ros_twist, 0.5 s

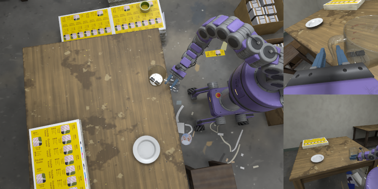R 557 -89 90, 65 62 -43, 69 -73 0, 36. Base. Camera 782 269 1561, -3 -21 -98, -99 13 0

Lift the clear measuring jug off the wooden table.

twist: {linear: {x: 0.009, y: 0.010, z: -0.006}, angular: {x: 0.00, y: 0.00, z: 0.00}}
gripper: {position: 0.036}
cmd_vel: {linear: {x: 0.000, y: 0.000}, angular: {z: 0.000}}
